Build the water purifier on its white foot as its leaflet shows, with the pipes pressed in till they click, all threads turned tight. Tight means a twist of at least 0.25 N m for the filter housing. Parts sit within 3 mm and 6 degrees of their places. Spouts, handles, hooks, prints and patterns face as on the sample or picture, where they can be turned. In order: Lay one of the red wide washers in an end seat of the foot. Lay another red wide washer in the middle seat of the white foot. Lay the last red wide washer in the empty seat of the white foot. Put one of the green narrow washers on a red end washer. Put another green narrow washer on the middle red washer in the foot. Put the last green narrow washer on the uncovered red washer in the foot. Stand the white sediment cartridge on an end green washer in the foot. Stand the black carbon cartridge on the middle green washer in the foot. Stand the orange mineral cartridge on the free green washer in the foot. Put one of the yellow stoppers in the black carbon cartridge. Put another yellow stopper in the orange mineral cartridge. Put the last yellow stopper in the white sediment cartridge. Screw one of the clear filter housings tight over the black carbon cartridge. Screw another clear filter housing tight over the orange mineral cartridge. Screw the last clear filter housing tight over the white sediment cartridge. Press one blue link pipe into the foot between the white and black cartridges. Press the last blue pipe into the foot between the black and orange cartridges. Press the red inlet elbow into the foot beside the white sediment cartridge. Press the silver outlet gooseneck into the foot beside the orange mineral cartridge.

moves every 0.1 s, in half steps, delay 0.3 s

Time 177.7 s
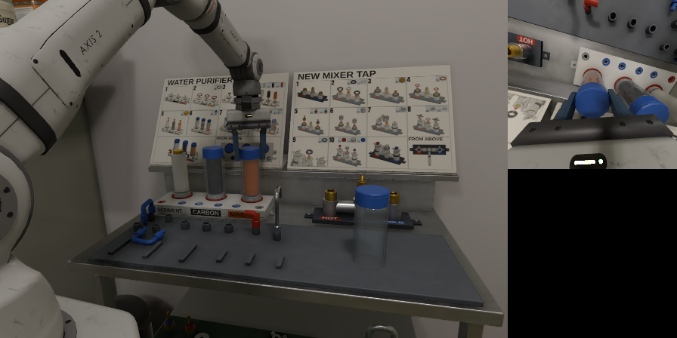C515 R496553469500600500400500499058e464461389

R502498501500506500512
hold
hold
hold
hold
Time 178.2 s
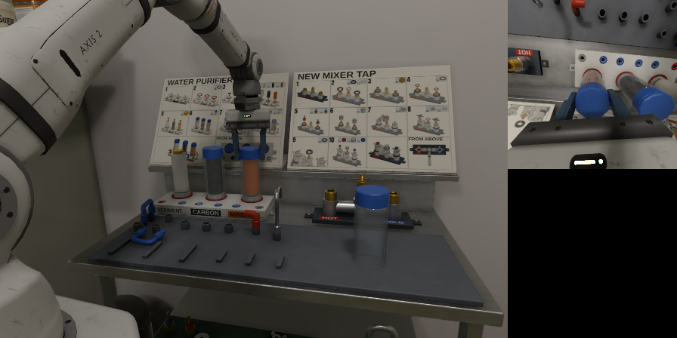C515 R496553469500600500400500508058e464461389

hold
hold
hold
R499488498
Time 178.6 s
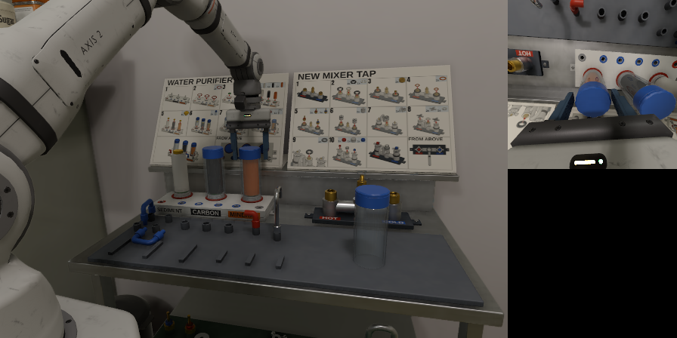C515 R496552469500600500401500510070e464461389

R499472498
R503452495500498500500
R510444485500494500500
R530458457500484500500
R549480427500472500500
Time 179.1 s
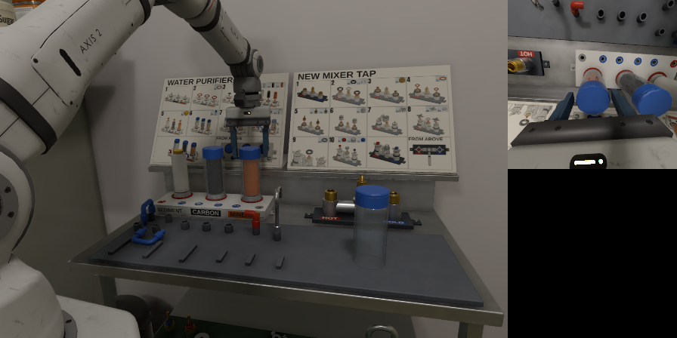C515 R496550469500600500401500511070e464460388

R561494411500466500500
R564500406498464501503
R565502404498462501500
R567502403500462500500
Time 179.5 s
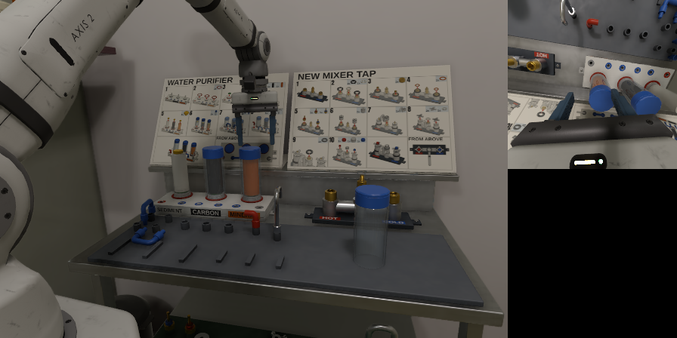C515 R502542460500600500400500499070e465453381

R567502403500462500500
R565502404499462498500
R565502404499462498500
R565502404500462500500
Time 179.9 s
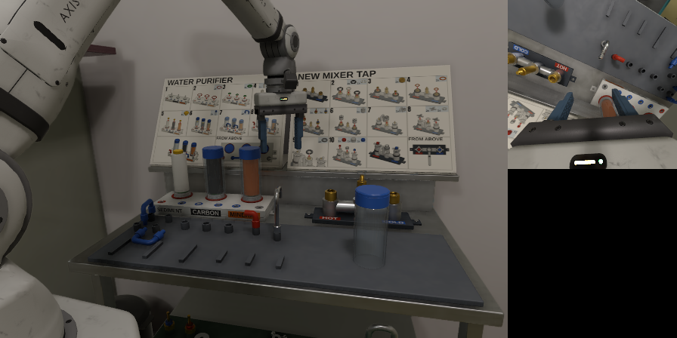C515 R516542440499600500404499471073e470446369

R567502403500462500500
R568502405498462499500
R565502404498462499500
R562504407500464500500
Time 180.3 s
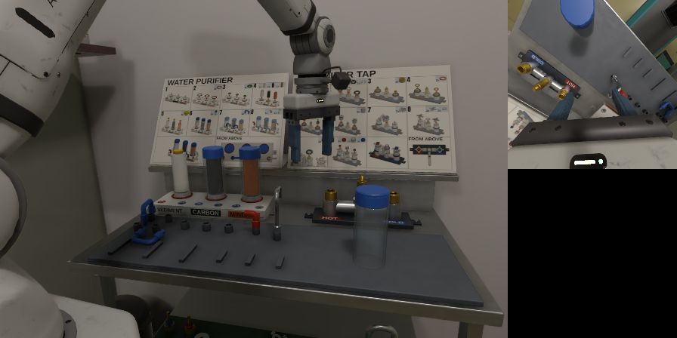C515 R531542419499600500416500446073e474442359

R552510424500470500500
R539516444499476498500
R521520470
R508518490498496501500
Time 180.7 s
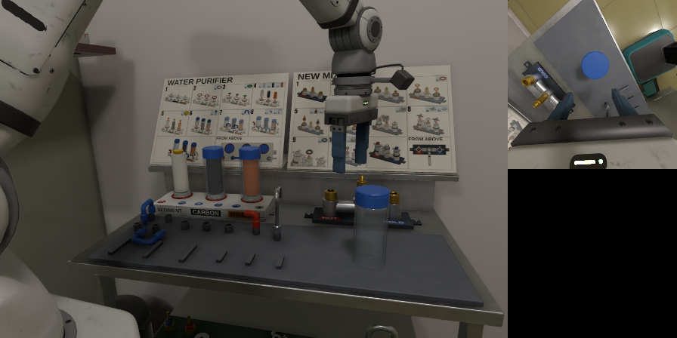C515 R545543399499600500434499425073e480441350

R500512500
hold
R500500500
hold
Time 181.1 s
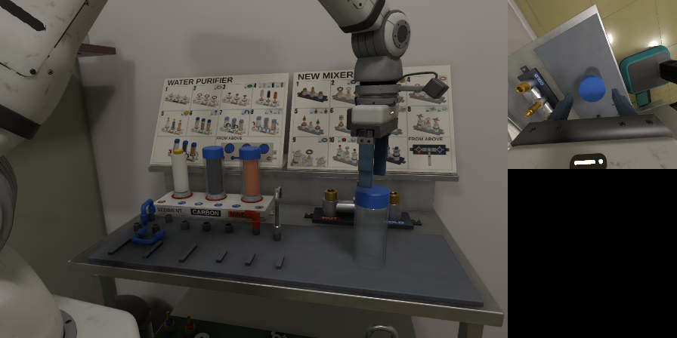C515 R550547391499600500443499418073e483442348

hold
hold
R500510500
R500522500
